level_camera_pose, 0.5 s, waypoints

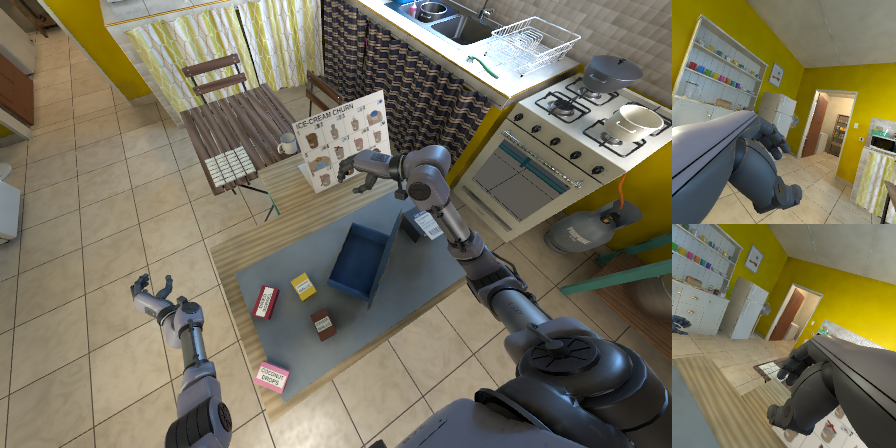R 38 507 401, -44 89 6, -76 -41 51, 36, tips 15 22 124, 23 72 125, 5 73 125, -13 73 122, -34 73 109. L -606 755 195, -33 39 86, 88 46 13, 44, tips 15 -17 124, 23 -76 125, 5 -76 125, -13 -77 122, -34 -77 109. Base. Camera 826, 0 88 47, 100 0 0
R510627350456589506424459551036t500500500i500500500m500500500r500500500l500500500 L348689299467539586588546513044t500500500i500500500m500500500r500500500l500500500 B500500500

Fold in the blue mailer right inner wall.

R510627350456590507425459552036t499500500r499501500l500499500 L352688289497558582589539476044t499501500m500499500
